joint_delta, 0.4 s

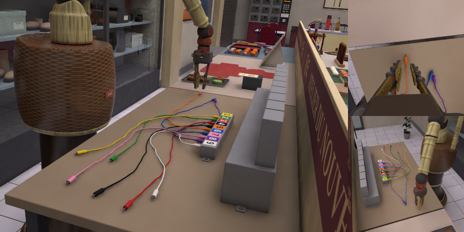R joints -52 46 31 65 0 37 -33, 447 540 58, 0 0 -100, 100 -7 0, 26. Torso joints 348. Base. Camera 839 -1136 486, -28 90 -34, 94 32 7

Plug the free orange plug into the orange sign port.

R501503502499501494498500 B500500500
